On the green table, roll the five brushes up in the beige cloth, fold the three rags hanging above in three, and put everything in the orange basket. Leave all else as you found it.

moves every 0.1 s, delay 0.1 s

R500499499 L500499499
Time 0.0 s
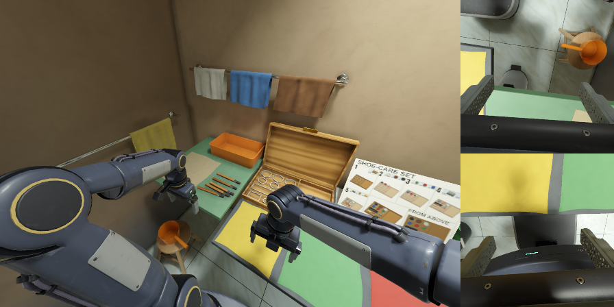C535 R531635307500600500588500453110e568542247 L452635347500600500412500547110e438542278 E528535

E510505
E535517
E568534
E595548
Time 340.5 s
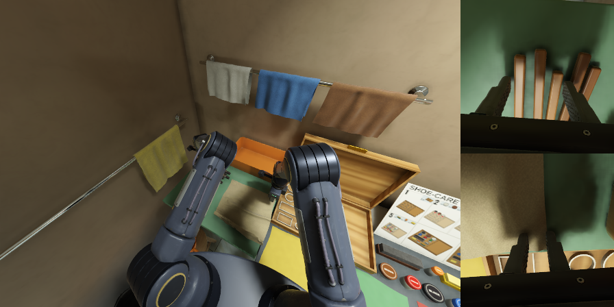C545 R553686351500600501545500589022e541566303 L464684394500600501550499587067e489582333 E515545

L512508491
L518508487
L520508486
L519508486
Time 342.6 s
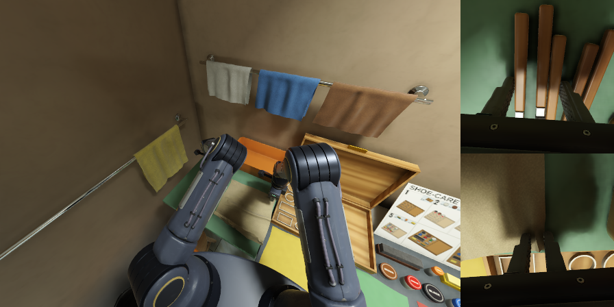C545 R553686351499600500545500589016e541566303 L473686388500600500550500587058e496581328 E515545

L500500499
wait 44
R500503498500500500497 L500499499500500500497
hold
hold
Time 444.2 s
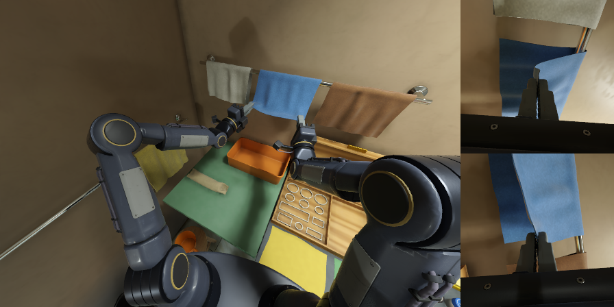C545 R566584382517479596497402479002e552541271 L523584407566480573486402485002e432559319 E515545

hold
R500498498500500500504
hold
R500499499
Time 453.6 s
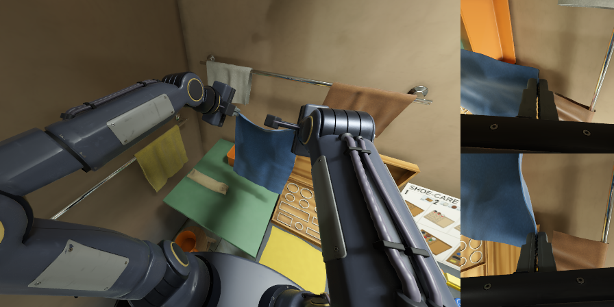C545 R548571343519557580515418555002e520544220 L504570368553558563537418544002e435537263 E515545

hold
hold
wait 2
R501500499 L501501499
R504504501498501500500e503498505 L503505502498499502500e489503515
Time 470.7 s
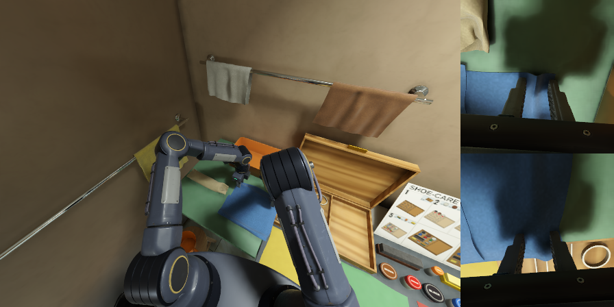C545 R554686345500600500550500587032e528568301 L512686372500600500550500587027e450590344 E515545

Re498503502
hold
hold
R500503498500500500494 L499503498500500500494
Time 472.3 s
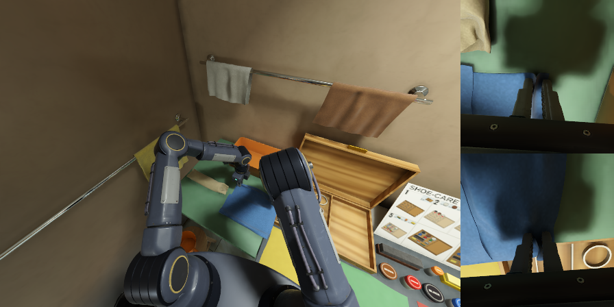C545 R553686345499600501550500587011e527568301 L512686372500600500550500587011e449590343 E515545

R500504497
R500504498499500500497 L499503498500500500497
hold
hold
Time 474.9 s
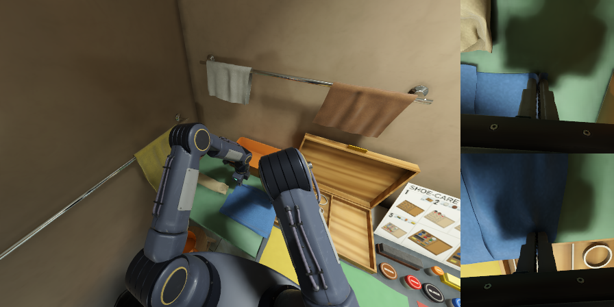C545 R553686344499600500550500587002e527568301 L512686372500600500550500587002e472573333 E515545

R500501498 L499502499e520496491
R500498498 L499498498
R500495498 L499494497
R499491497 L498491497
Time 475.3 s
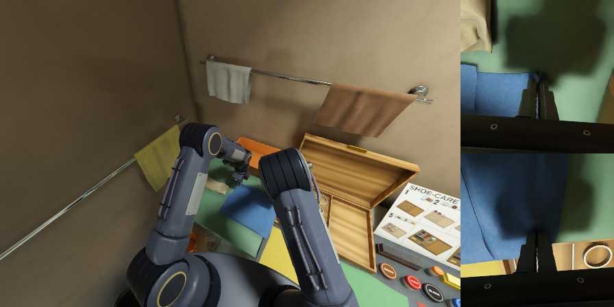C545 R553686344499600500550500587002e527568300 L512686371500600499550501587002e479570329 E515545

R498489496502500499500 L498488496502500499500
R498488495504500498500 L498486495504500498500
R497488494505500497500 L497485493505500497500
R497488493505500497500 L495484491505500497500
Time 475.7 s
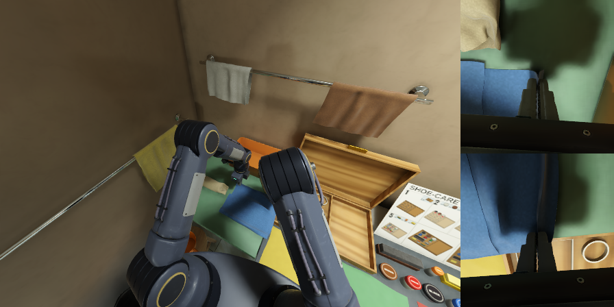C545 R552682343501600503550497587002e526564296 L511682370501600502550498587002e477566326 E515545

R495488491507500496500 L494483489507500496500
R493487488510500494500e484486475 L492482486510500494500
R492488485513500492500e481486471 L490484482512500493500
R491490483514500492500e483487470 L488487479513500493500
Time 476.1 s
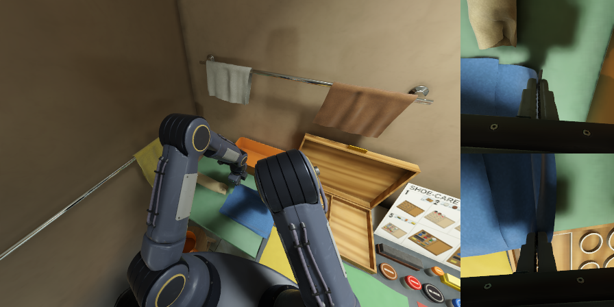C545 R550677339507599513549485586002e521558288 L508675366508599513549485586002e472557319 E515545

R490494481514500492500 L488492478514500492500
R490498481514500491500 L488497477515500492500
R490500481515500491500 L488501476515500491500
R490502481516500491500 L488503477516500491500
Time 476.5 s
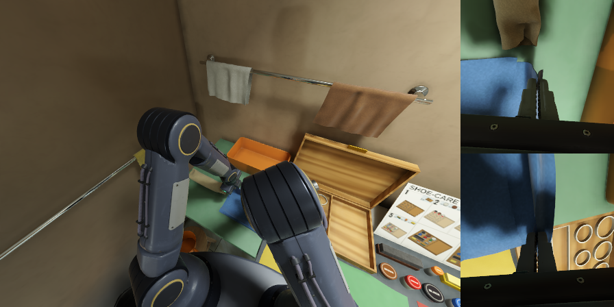C545 R546674332518593533546462580002e515554276 L504671357519593532546463581002e472548307 E515545

R492503484515501492500 L490506480515500492500
R493506486514500492500 L491508483514500492500
R494507489512500493500 L492509487513500493500
R494508490512500493500 L493511488513500493500e532532523
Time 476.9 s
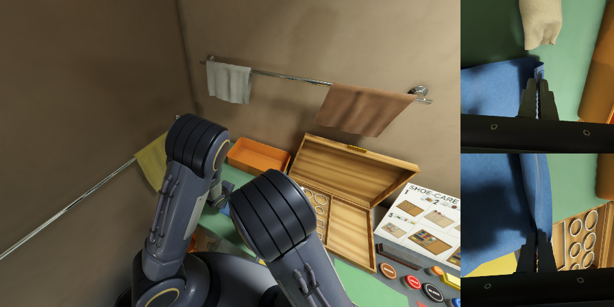C545 R543676326529580552540441570002e511555274 L499674349529581551540442570002e486550302 E515545

R496508492511500494500 L494511490512500493500e528537528
R497508493510500495500e475524503 L495511492510500494500e524538528
R497508495508500495500e477523501 L498510494508500495500e520537524
R498507495507500496500e477524499 L499509495508500496500e517537523
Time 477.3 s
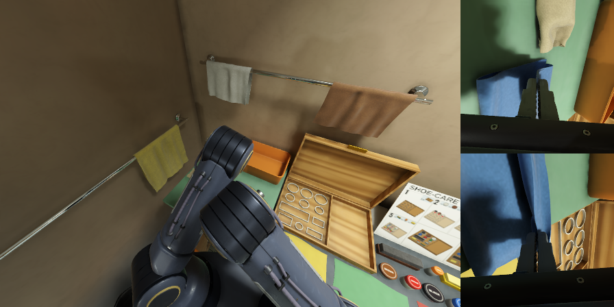C545 R541679322536568564535427559002e500564275 L496678344536569563534428560002e499564312 E515545

R499505497505500497500e483518498 L499506496506500497500e512528516
Re492509499 Le505515508
hold
hold
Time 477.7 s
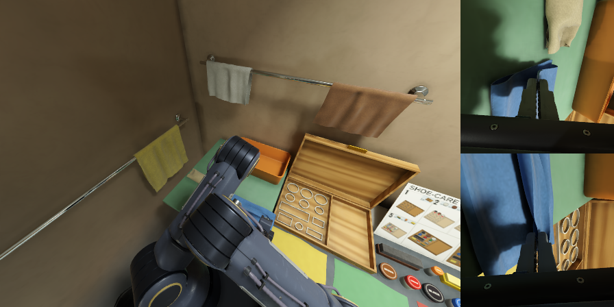C545 R540682321539562568531421554002e493571274 L495682343539562568531422554002e504575318 E515545

R500500499
hold
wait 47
R500498499501500500522 L499498499500500500521
R500497498 L499497498500500500522
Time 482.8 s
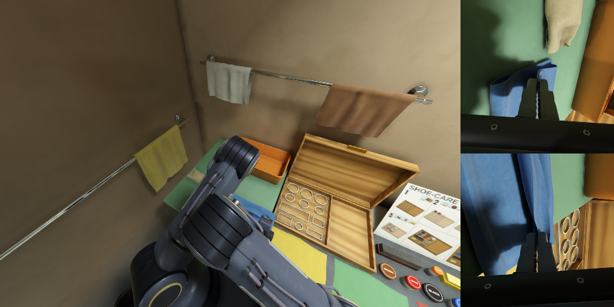C545 R540682321539562568531422554002e493571274 L496682343539562568531422554002e504575319 E515545

R500497498499500500500 L499497498499500500500
R500498498498500501524 L500498498499500501519
R499499498498500501500 L500498498498500501500
R499499497498500502500 L500499498498500501500
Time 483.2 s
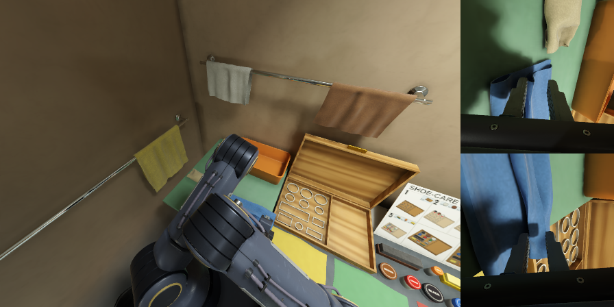C545 R540681321538563568532422554026e494570274 L495681343539563567531423555025e503573318 E515545

R498499496495500503500 L498500496495500503500
R497500493491500505500 L497500493491500505500
R495500490489500506500 L495500491489500507500
R494500487489500507500 L494500489489500507500
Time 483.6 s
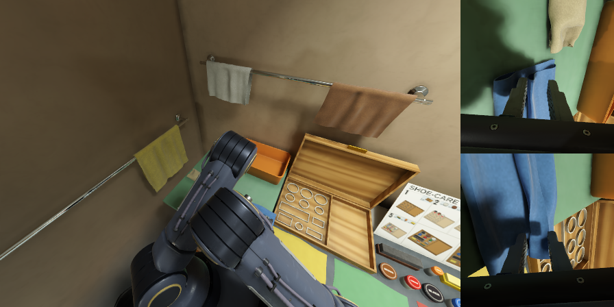C545 R539681319535570563535428560026e498565274 L494681341536570562534428561025e500567314 E515545

R493500486489500506500 L494500488489500506500
R492500485489500507500 L494500487488500506500
R491501484487500508500 L493500486487500508500
R491501482485500508500 L492500485485500509500
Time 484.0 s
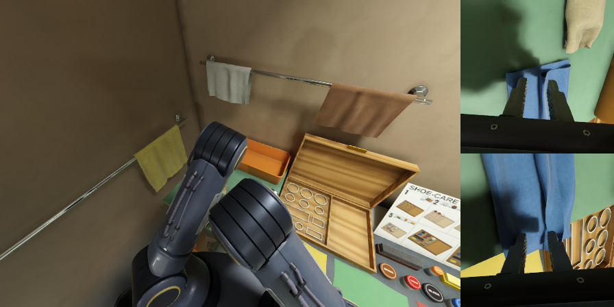C545 R536681314528582550541443571026e506557272 L492681337529582549541443571025e493557308 E515545

R491500483484500509500 L492500485484500509500
R491498485484500509507 L493498487484500510507
R495491492485500509500e492497480 L497491493484500509500
R499484499487500508514e490499480 L500484500486500508514
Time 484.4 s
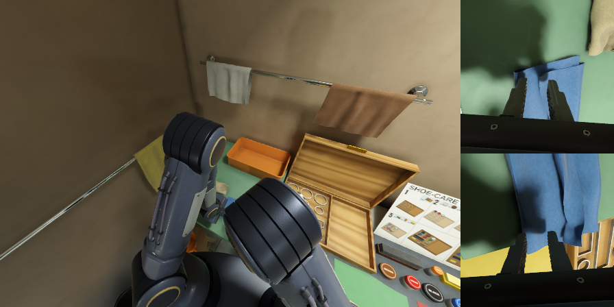C545 R532681307517594530547466581026e510552268 L489681331517594529547466582025e481548304 E515545

R502479504487500508500e497498489 L502480506488500508500
R506479507488500507500e503498499 L505479509488500508516
R508483511490500505500e507499509 L508483512490500506500
R510489514492500504504e509501516 L510488515492500504500
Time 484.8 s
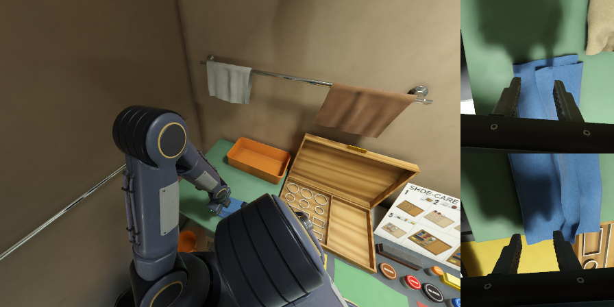C545 R533673309506599512549487586040e509551262 L490674334506599511549487586041e464544303 E515545

R512494518493500504500e510503523 L511493518493500504500
R513496519495500503500 L512496519494500504500
R509498513497500502500 L508498511496500502500
L503499503499500500503
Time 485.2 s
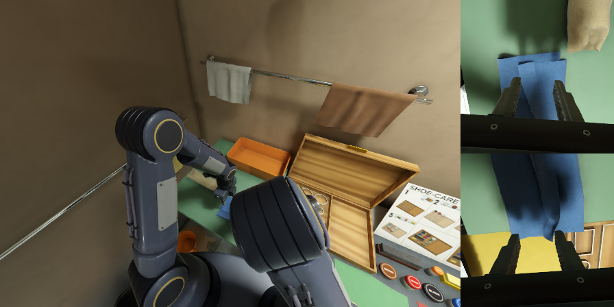C545 R537670316500600501550499587044e513552271 L494670341500600501550499587041e463547308 E515545

hold
hold
R500499499
hold
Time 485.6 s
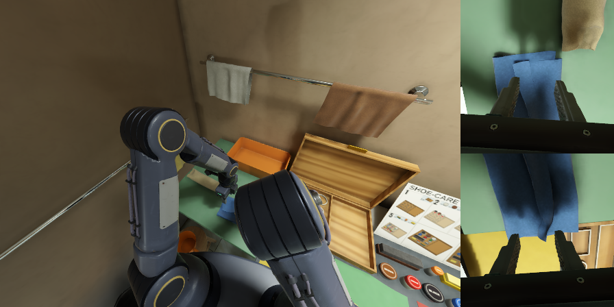C545 R538670318499600500550500587044e514552272 L495670342500600500550500587044e463548309 E515545

hold
hold
R500506502 L499504495
R500511506 L498509490
R501514508 L497511488
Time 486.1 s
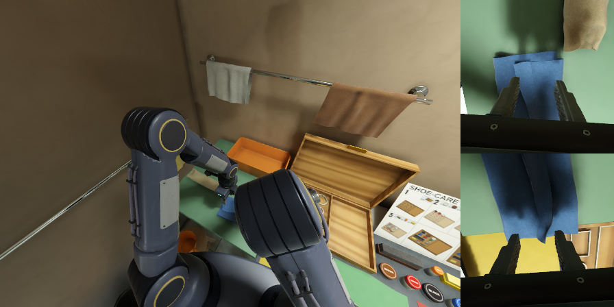C545 R538671319499600500550500587044e514553273 L495671341500600500550500587044e463548309 E515545

R501514509 L497511488
R501513508 L497511488
R501512507 L497510489
R500507504 L498506492
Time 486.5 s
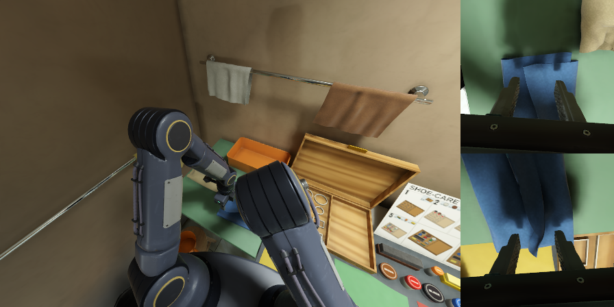C545 R538677322499600500550500587044e514556280 L493676336500600500550500587044e466549310 E515545

R500503500
hold
hold
R503500496500500500497e499501501
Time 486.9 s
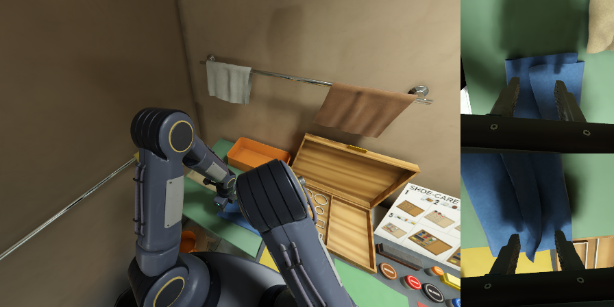C545 R538679323499600500550500587044e514558282 L493677335500600500550500587044e467549311 E515545

R506502493500500500496e501501502
R506504492
R504504494
R502505496
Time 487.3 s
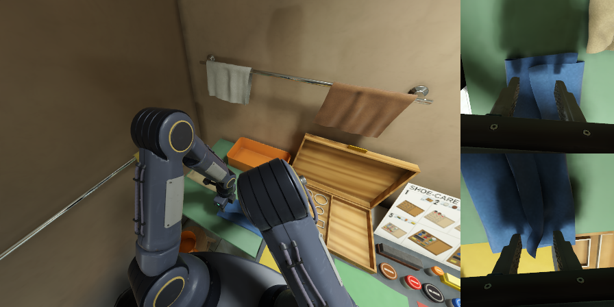C545 R540680321499600500550500587040e515558283 L493677335500600500550500587044e466549311 E515545

R501507497500500500496
R500507498
R500505498
hold
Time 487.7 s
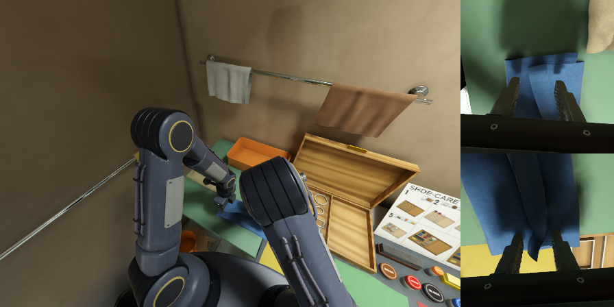C545 R540683320499600500550500587036e516559285 L493677335500600500550500587044e466549311 E515545

hold
hold
R500499499500500500493
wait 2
R501500499500500500497
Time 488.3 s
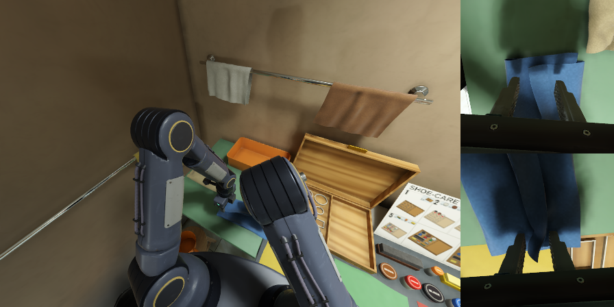C545 R540683320499600500550500587029e516559285 L493677335500600500550500587044e466549311 E515545

R501500499500500500493
hold
R500499500500500500494
hold
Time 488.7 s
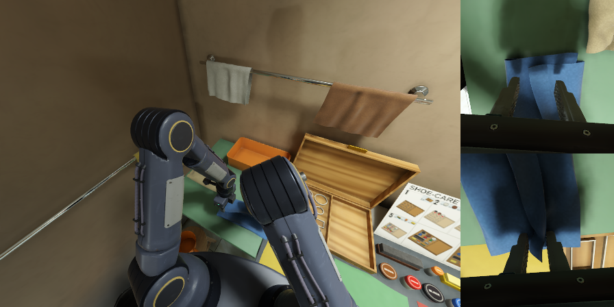C545 R541683320499600500550501587016e516559285 L493677335500600500550500587044e466549311 E515545

R500500499
hold
R500500498501500500494
hold
R499499498500500500497
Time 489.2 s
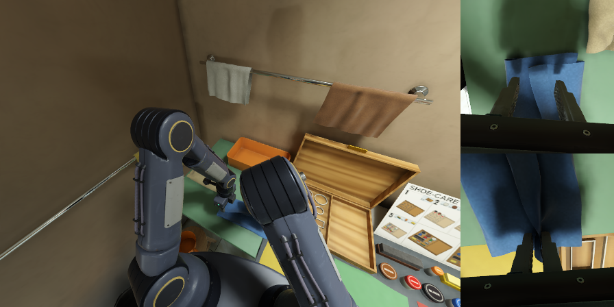C545 R541683320499600500550500587010e516559285 L493677335500600500550500587044e466549311 E515545

R499499499
R500499500500500500497
hold
hold
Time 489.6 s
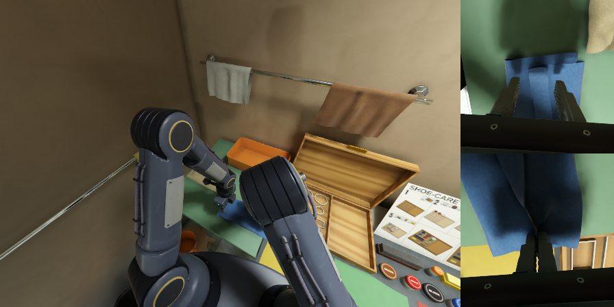C545 R540683320499600500550500587002e516559285 L493677335500600500550500587044e466549311 E515545

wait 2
R500500499500500500504
hold
R500496498502500499500
R501491498504500498500
R500488497505500497500
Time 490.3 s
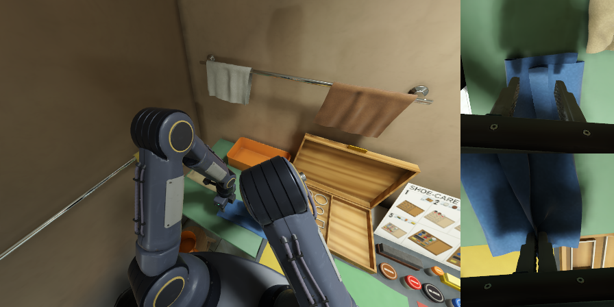C545 R540683320500600501550499587002e516558284 L493677335500600500550500587044e466549310 E515545

R499488496505500497500
R498490495508500496500
R498491494511500494500
R497492492513500492500
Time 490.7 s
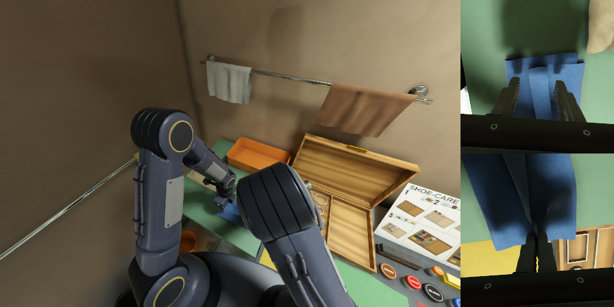C545 R540678319504599509550490586002e514554277 L493677335500600500550500587044e466549311 E515545

R496493491513500492500
R496495491513500493500
R497498492511500494500
R497500492510500494500
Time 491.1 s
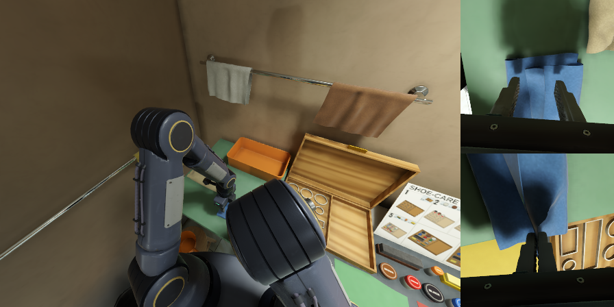C545 R539676316515595528547468582002e511551267 L493677335500600500550500587044e467549311 E515545

R497501492510500494500
R497502493509501495500e504499506
R498503493509500495500e502503510
R498503495507500496500e499504508
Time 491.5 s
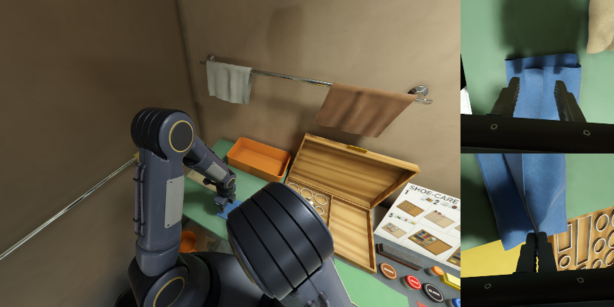C545 R537676313523588541544453576002e512550266 L493677336500600500550500587044e467549311 E515545

Re499503504
hold
hold
hold
hold
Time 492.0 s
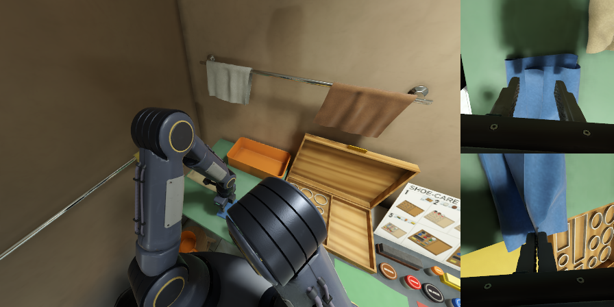C545 R537677312526585546543447573002e512552268 L493677335500600500550500587044e467549311 E515545

L502505498496500503500
L503510497491500505500
L503511497489500506500
L501508497491500506500
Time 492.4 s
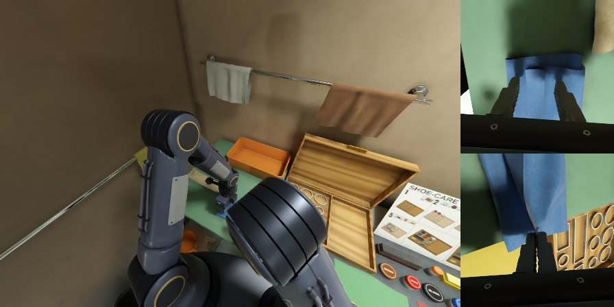C545 R537677312526585546543447573002e512552268 L494680335495600491550510586044e468552314 E515545

L500506497495500504500
L500506498498500501500
L500504498
L499503497
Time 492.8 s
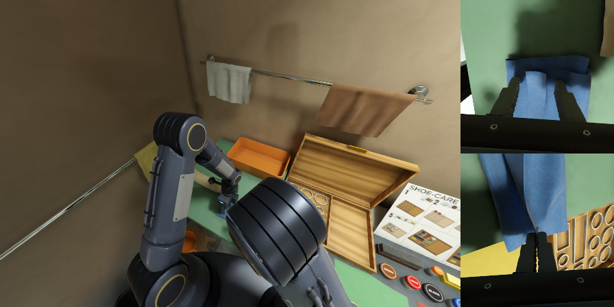C545 R537677312526585546543447573002e512552268 L494683334491598484549518585044e471556319 E515545

L498501495
L497500493
L495499491
L494499490
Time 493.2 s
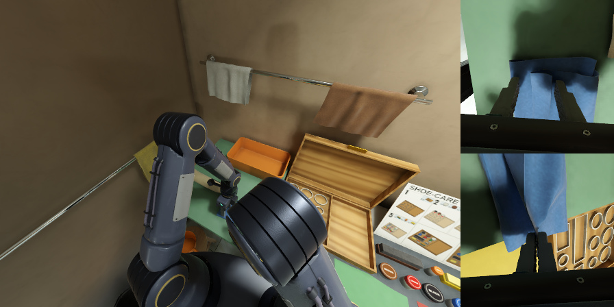C545 R537677312526585546543447573002e512552268 L493684332491598484549518585044e471556319 E515545

L494498489
L494498488
L494498489
L495499490
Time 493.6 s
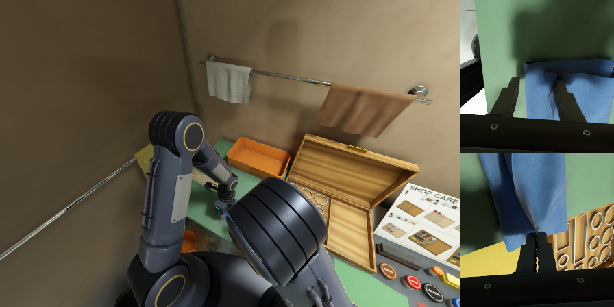C545 R537677312526585546543447573002e512552268 L490683328491598485549518585044e470554317 E515545

L495498490
L495498489
L495497489
L495497490
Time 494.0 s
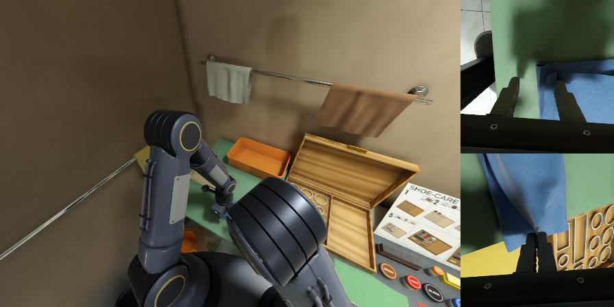C545 R537677312526585546543447573002e512552268 L488683324491598485549518585044e469553315 E515545

L497498493
hold
hold
hold
R498506496 L500496499501500500500
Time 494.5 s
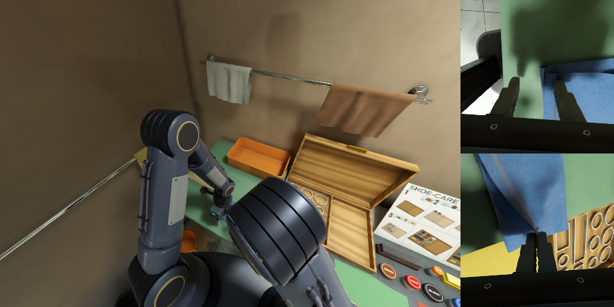C545 R537677312526585546543447573002e512552268 L487682322491598485549518585044e468552314 E515545

R496512492 L500492499502500499500
R496512492 L500488499502500499500
R497508494500500500513 L500485500502500499500
R498504495499500501500 L501481503504500498500
